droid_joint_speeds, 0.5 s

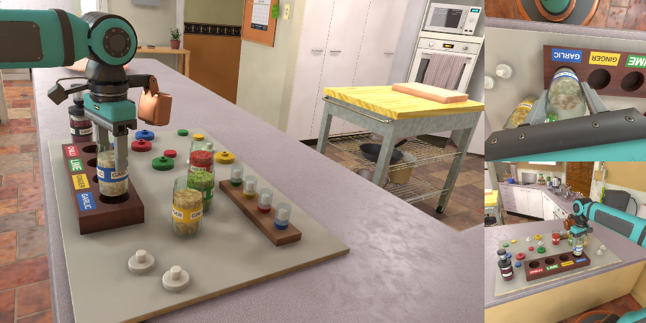R joints -18 -22 111 0 91 -3, 407 114 137, 0 0 -100, -37 93 0, 57. Camera 345 -563 432, 42 82 -40, 90 -42 9

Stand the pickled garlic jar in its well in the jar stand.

[0.00, -0.01, 0.07, 0.00, -0.06, 0.00, 0.57]
